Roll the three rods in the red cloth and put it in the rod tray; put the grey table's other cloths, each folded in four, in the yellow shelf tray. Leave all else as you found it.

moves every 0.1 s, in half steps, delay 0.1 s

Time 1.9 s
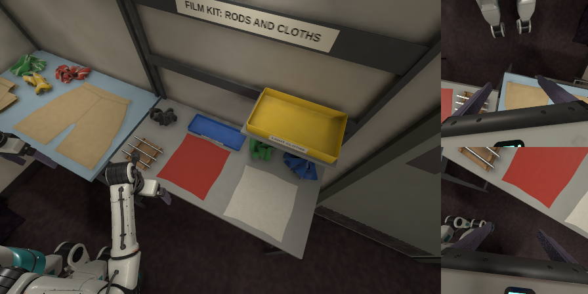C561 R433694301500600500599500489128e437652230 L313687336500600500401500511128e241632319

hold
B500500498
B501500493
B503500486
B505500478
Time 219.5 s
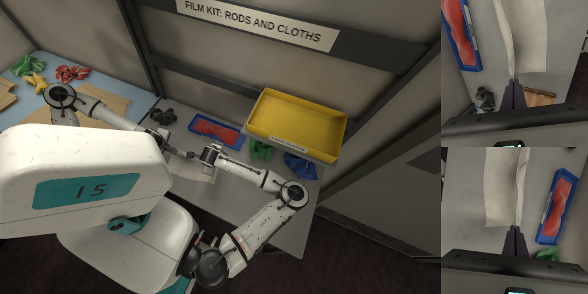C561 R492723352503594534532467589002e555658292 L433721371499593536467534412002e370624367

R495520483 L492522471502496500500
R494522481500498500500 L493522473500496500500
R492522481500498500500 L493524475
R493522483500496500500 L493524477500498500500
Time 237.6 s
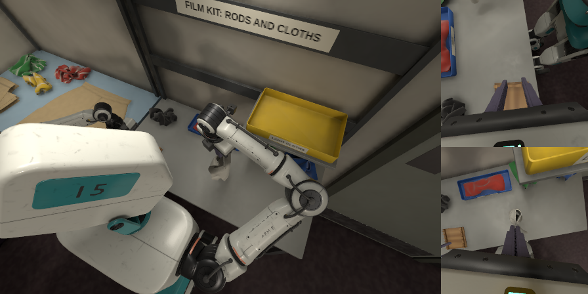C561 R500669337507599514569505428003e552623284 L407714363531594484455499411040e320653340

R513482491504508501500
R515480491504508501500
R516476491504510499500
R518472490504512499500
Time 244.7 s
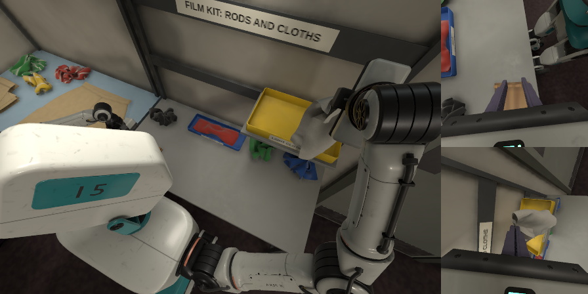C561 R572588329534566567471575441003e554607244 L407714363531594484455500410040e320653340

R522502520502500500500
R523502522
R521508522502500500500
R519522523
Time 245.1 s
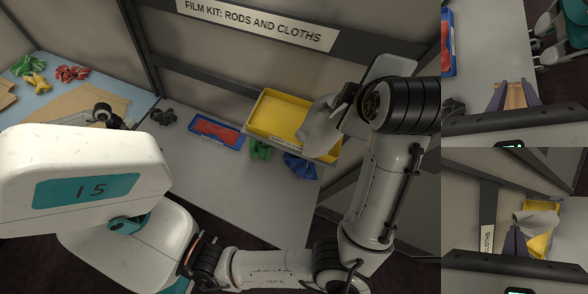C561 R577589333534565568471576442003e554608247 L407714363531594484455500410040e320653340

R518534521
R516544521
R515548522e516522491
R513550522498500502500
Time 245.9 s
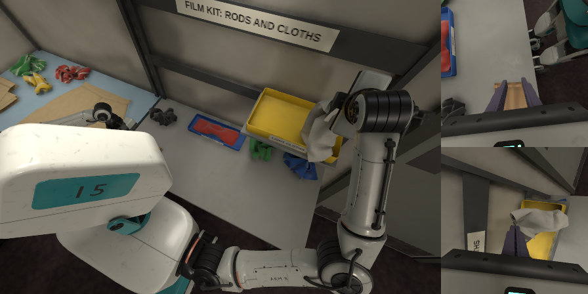C561 R583606344533567567470575441003e560616247 L407714363531594484455500410040e320653340

R517532535496500501500
R517530535496500501500
R517530533495500503500
R514530532495500503500
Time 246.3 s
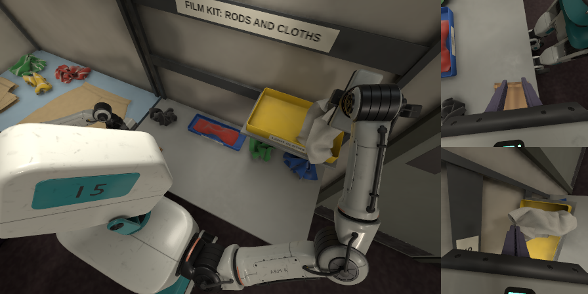C561 R587614351532570564469571438003e560617253 L407714363531594484455500410040e320653340

R512528528496500501500
R513526524496500501500
R510526520496500503500e495498515
R510524518496500503500
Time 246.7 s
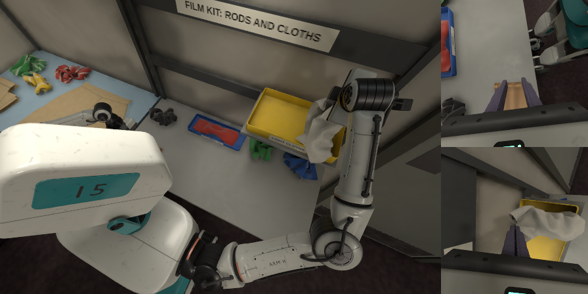C561 R590620357530573561467568435003e560618258 L407714363531594484455500410040e320653340

R507520517
R507518515498500500500
R506516511496500501500
R504514509
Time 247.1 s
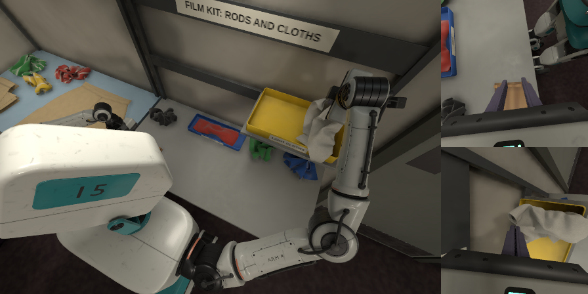C561 R592625361529575560467566433003e559618261 L407714363531594484455500410040e320654340

R504512509498500500500
R504510507
R503508505498500502500
R503508504
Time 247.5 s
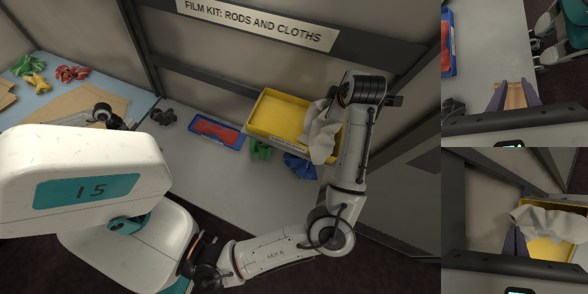C561 R593627363529576558466565432003e559618264 L407714363531594484455500410040e320654340

R501506504
R502504502
hold
R500500500
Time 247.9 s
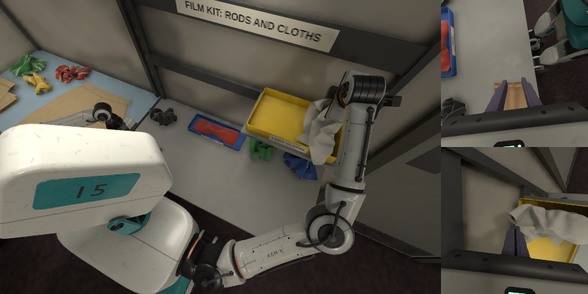C561 R593629364528577558466564431003e559619264 L407714363531594484455499411040e320654340

hold
hold
hold
hold
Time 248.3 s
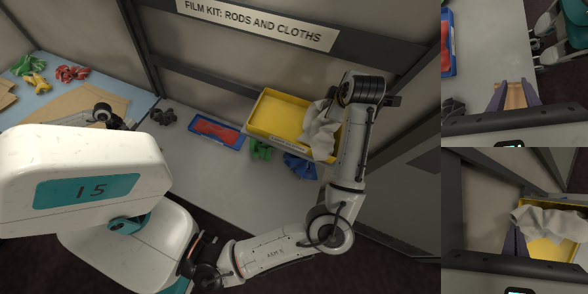C561 R593629364528577558466564432003e559619264 L407714363531594484455499411040e320654340

hold
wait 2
R500494498
R497490495
R496488493
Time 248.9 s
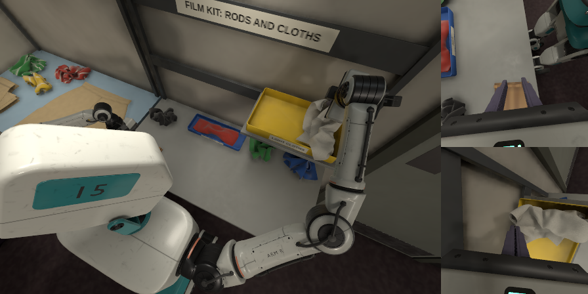C561 R593628364528577558466564432003e558619264 L407714363531594484455499410040e320654340

R497488495502502500500
R497486495
R496486493502500498500
R496484493
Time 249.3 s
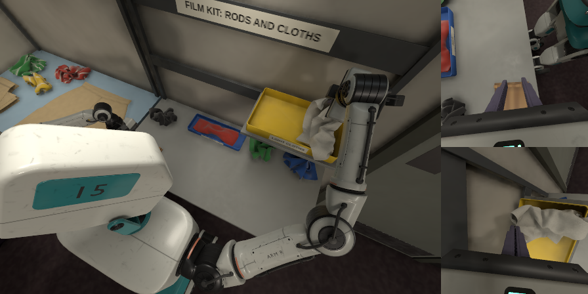C561 R592626362529576558465565432003e558618264 L407714363531594484455499410040e320654340

R496482491502500500500
R494480489504500499500
R492478489
R491476487502500498500
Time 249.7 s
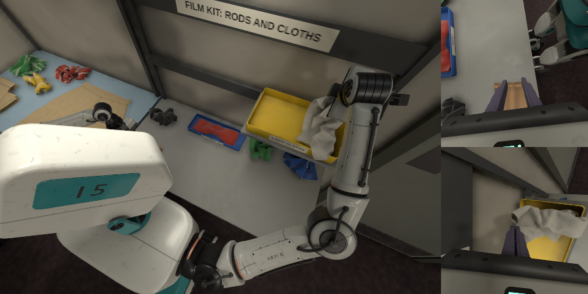C561 R591622360530574560466567434003e558617262 L407714363531594484455499410040e320654340

R489474488502500498500
R491472485504500499500
R491472484504500499500
R488470480504500497500
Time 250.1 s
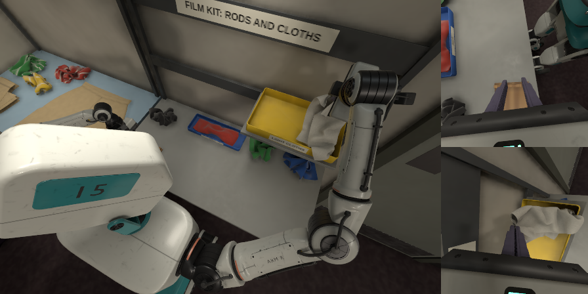C561 R589616358530573561467569435003e558615260 L407714363531594484455499410040e320654340

R485464478505500497500e496486478
R485462476
R485460474504500497500
R480456473
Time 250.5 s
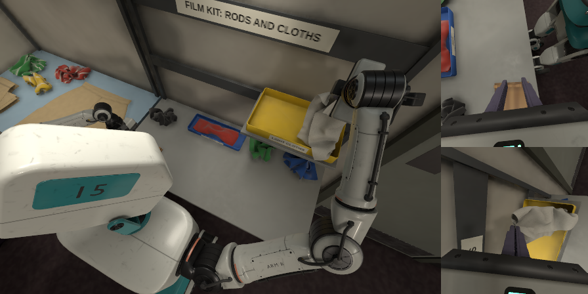C561 R587609353532570564469571437003e557613256 L407714363531594484455500411040e320653340

R478450470
R475444466500500498500
R473442465502498498500
R470446463502498498500
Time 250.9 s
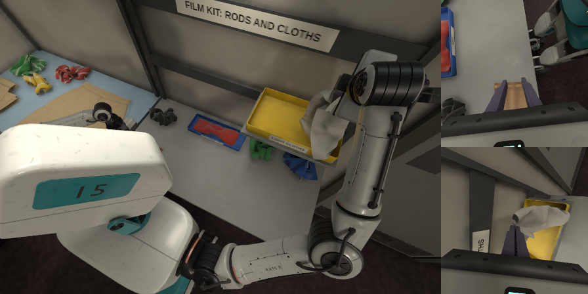C561 R582598346533569565470572438003e554608255 L407714363531594484455499410040e320653340

R466450462
R464460460502500498500e485480476
R462474461499498496500
R466490464495492495500
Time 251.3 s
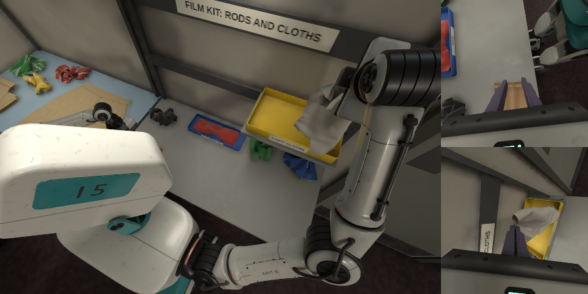C561 R574587338533568566472574438003e550604252 L407714364531594484455499410040e320653340

R470500473489486494500
R471506479486486493500
R469506480486486493500
R465508478486484493500
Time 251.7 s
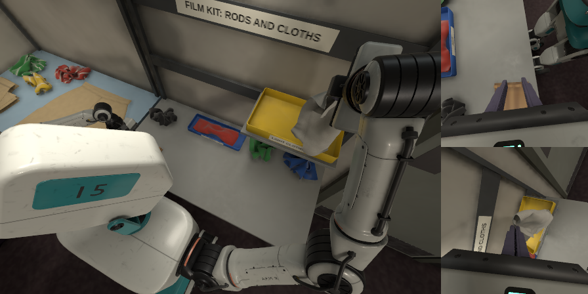C561 R567586331531570564481571432003e549602249 L407714363531594484455499411040e320653340

R463512477486484493500
R461514477486484493500
R459516478486484493500
R460518482484484493500
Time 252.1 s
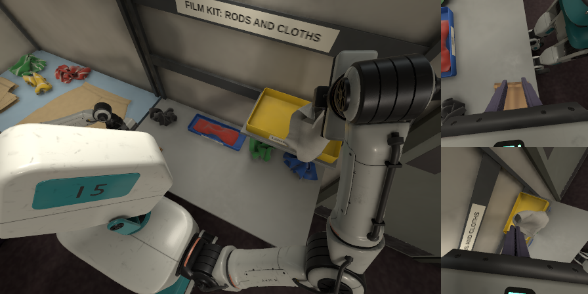C561 R559588326528575560494564424003e549602248 L407714363531594484455499411040e320653340

R460518485484484493500e495494495
R458518486484484491500e493492495
R458520486486484491500e493494495
R462520491486480493500e493496497
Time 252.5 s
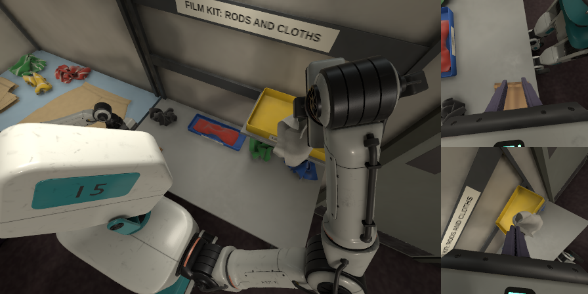C561 R550592323527579555507555417003e548601247 L407714363531594484455499411040e320653340

R467520496486478493500e494494501
R467520498486478493500e494494501
R467522500486478493500e495494503
R468522502486476493500e499498506
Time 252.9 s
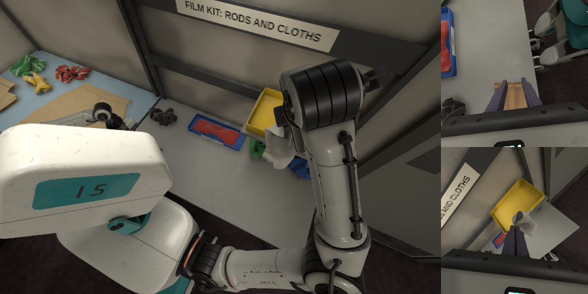C561 R542597321524583550524545414003e547600246 L407714363531594484455499410040e320653340

R468524504486472493500e502502510
R468526504486470493500e504504509
R470526504489472494500
R482514502493484497500
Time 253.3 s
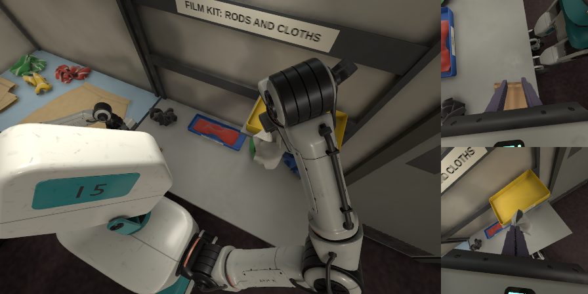C561 R535602322519587546544535417003e547600248 L407714363531594484455499411040e320653340

hold
R500500500498498500500
hold
hold
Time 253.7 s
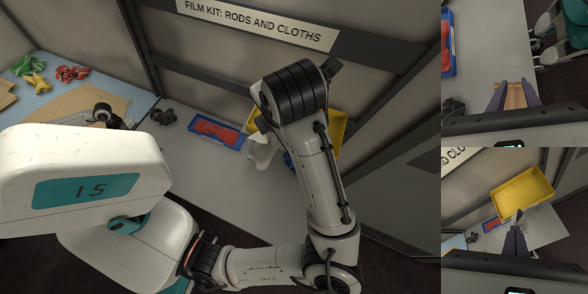C561 R533604322517588544550531419003e547600249 L407714363531594484455499411040e320653340

hold
R488514502495488497500 L502498500
R475526505491476494500 L502496500500500498500
R469532506488470492500 L502494500
